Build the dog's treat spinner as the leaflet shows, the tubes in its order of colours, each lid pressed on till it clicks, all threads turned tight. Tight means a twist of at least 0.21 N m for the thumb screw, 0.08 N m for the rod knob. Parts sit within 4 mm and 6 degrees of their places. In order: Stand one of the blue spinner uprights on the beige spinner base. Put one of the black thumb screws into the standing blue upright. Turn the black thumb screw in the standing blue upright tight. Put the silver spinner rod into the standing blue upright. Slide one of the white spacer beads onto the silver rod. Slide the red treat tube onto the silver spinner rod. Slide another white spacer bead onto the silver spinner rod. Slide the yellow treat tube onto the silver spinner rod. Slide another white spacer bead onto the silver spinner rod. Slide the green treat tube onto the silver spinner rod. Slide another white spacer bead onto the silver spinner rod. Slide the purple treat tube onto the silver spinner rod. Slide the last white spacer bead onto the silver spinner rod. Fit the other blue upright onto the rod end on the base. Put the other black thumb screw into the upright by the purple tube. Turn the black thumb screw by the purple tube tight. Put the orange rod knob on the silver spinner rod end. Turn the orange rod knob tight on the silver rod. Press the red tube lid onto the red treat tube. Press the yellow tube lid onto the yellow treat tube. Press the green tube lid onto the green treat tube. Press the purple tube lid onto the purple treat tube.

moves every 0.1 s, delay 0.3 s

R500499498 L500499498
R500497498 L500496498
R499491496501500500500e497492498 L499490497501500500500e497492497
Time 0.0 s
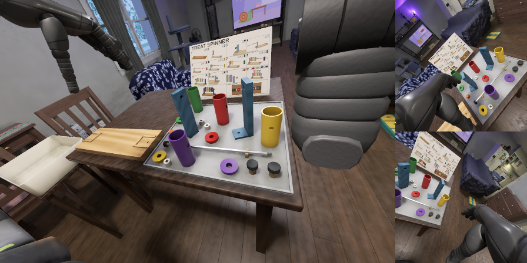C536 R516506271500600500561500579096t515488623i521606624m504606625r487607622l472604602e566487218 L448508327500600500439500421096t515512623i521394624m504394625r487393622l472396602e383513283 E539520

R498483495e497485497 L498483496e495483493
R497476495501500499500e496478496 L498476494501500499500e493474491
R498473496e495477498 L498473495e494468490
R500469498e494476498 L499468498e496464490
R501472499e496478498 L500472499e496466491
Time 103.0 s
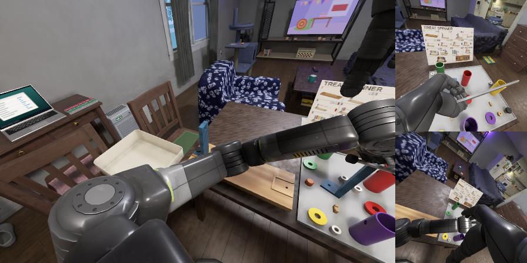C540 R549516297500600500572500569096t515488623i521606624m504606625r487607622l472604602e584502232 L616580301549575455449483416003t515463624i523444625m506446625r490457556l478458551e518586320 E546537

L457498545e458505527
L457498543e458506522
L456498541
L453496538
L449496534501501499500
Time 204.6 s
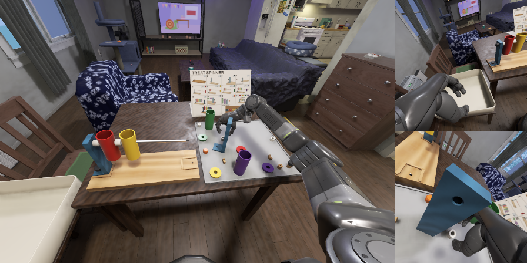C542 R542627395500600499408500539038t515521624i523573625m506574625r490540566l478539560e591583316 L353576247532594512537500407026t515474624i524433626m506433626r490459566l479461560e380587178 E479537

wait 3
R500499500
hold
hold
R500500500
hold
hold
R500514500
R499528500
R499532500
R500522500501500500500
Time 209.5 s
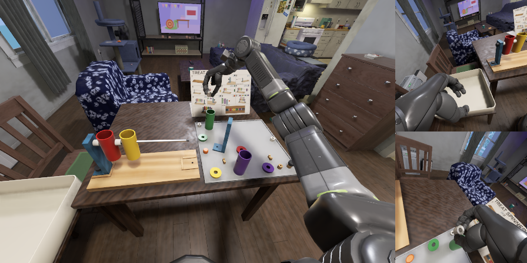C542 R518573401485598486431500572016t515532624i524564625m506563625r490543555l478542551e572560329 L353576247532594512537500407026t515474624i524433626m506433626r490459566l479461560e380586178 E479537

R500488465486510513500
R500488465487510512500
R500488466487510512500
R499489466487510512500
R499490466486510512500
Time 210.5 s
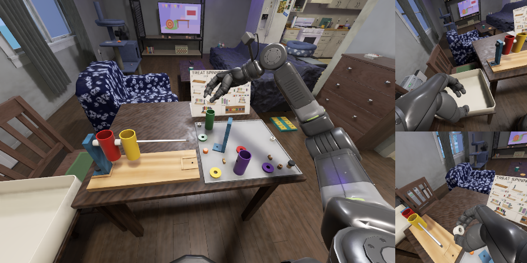C542 R514561367440571463458512590016t515532624i524564625m506563625r490543555l478542551e596571317 L353576247532594512537500407026t515474624i524433626m506433626r490459566l479461560e380587178 E479537

R501515483487510512500
R501520488487510512500
R501525491487510512500
R502531494487510512500i498492497m501495498
R502535496487510512500
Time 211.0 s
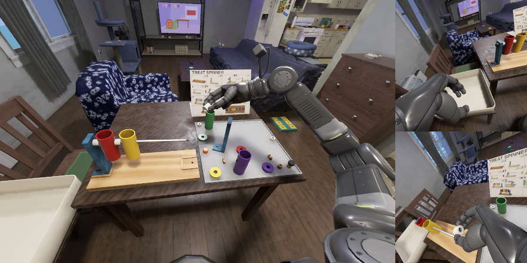C542 R513565356421548462471524592016t515532624i524564625m506563625r490543555l478542551e609574306 L353575247532594513537500407026t515474624i524433626m506433626r490459566l479461560e380586178 E479537

R502539498487510512500
R501539499487510512500
R501540500487510512500
R499539499487510511500
R496539498487510512500
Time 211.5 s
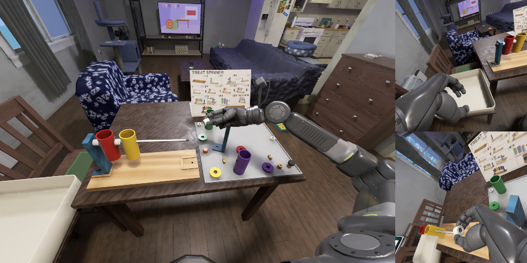C542 R513580354407522470480540590016t515532624i524563625m506563625r490543555l478542551e618577294 L353575247532594513537500407026t515474624i524433626m506433626r490459566l479461560e380586178 E479537

R492538498488510512500
R484531497490508510500e492520497
R475517496494505507500e489513507
R475504497497502504500e490507511
R486500498e494503508
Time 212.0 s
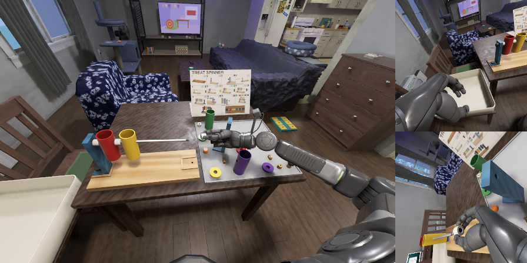C542 R511598353401496484485555582016t515532624i524563625m506563625r490543555l478542551e619585287 L353575247532594513537500407026t515474624i524433626m506433626r490459566l479461560e380586178 E479537

Re498500503
hold
hold
hold
hold
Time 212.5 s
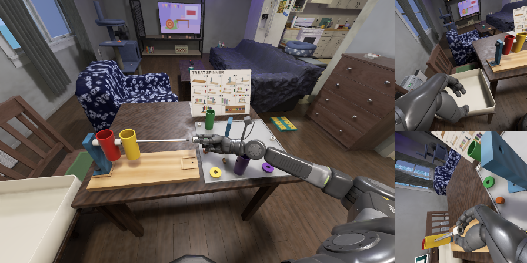C542 R503601352401491487484557581016t515532624i524563625m506563625r490543555l478542551e616589289 L353576247532594512537500407026t515474624i524433626m506433626r490459566l479461560e380587178 E479537

R500500501
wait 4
R501500501
hold
R501501501
hold
hold
hold
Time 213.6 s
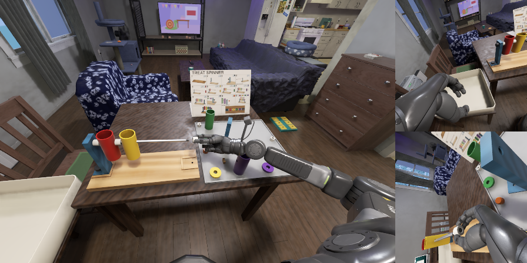C542 R503601352401491487484557581016t515532624i524563625m506563625r490543555l478542551e615589289 L353576247532594513537500407026t515474624i524433626m506433626r490459566l479461560e380586178 E479537

hold
Re496511495
Re493520491
Re491525489
Re490523491
hold
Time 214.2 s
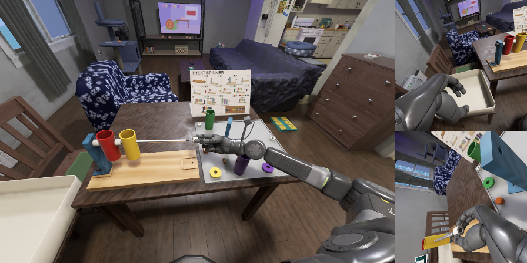C541 R503601352401491487484557581016t515532624i524563625m506563625r490543555l478542551e615591289 L353576247532594513537500407026t515474624i524433626m506433626r490459566l479461560e380587178 E479537

hold
hold
R498499500500499499500
R495499499
R491498499
R489499498500500499500
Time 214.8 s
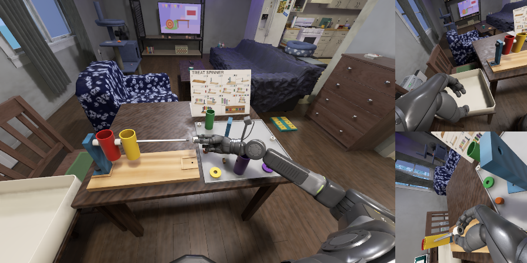C542 R503601352401491487484557581016t515532624i524563625m506563625r490543555l478542551e612599285 L353576247532594513537500407026t515474624i524433626m506433626r490459566l479461560e380586178 E479537

R488498499
R486499498
R480498498
R475498497
R475498497
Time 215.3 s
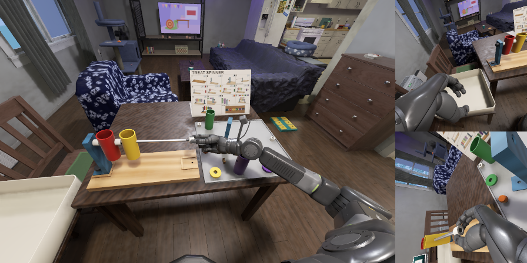C542 R499601352401493486485557580016t515532624i524563625m506563625r490543555l478542551e610599288 L353576247532594513537500407026t515474624i524433626m506433626r490459566l479461560e380586178 E479537

R480499497
R489499499
hold
hold
hold
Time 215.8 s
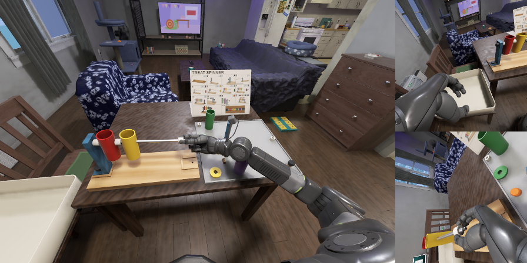C542 R488600350401493486485557581016t515532624i524563625m506563625r490543555l478542551e602606291 L353576247532594513537500407026t515474624i524433626m506433626r490459566l479461560e380586178 E479537

hold
hold
hold
hold
Rt501506498i499496499m500498499
Rt501500500i500499500m500499500
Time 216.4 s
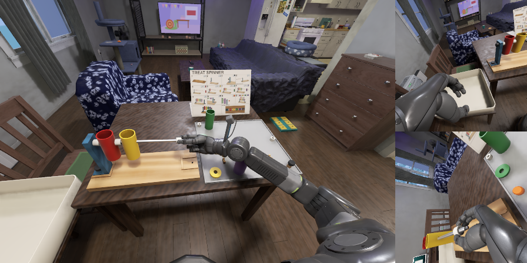C542 R487600350401493486485557581016t515532624i524563625m507563625r490543555l478542551e600606291 L353576247532594513537500407026t515474624i524433626m506433626r490459566l479461560e380586178 E479537

Rt500499500i500501500m500501500
Rt500499500i500502500m500502500
Rt499499500i500502500m500503500
Rt500498500i500503500m500503500
Rt500497500m500503500
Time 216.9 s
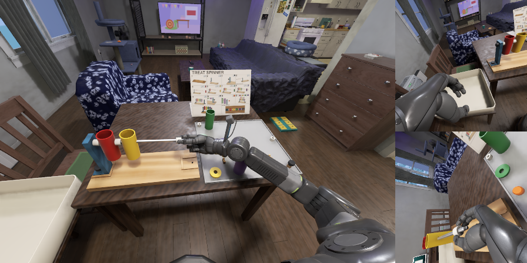C542 R487600350401493486485557581020t516529624i524565625m506563625r490543555l478542551e600606291 L353576247532594513537500407026t515474624i524433626m506433626r490459566l479461560e380586178 E479537

Rt500497500m500503500r500499502l500499501
Rr500498504l500499504
Rr500496505l501498506
Rt500499500r500498506l500500504
Rl500500503
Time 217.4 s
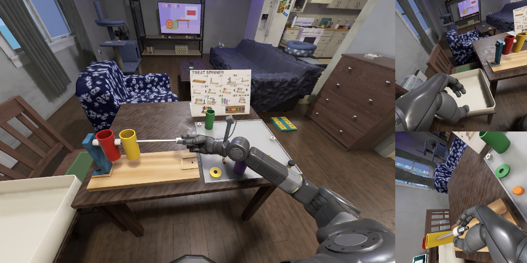C542 R487600350401493486485557581027t515526624i524568625m507568625r490543556l478541551e600606291 L353576247532594513537500407026t515474624i524433626m506433626r490459566l479461560e380586178 E479537

Ri500501500l500500502
Rr500500502
Rr500500502l501500501
R503500501t500496500i500503500m500504500r500500502l501500501
R514500502t500491500i500509500m500509500r500500502
R528499505501499498500t500486500i500514500m500514500l500499501
R538487511504497494500t500484500i500516500m500516500
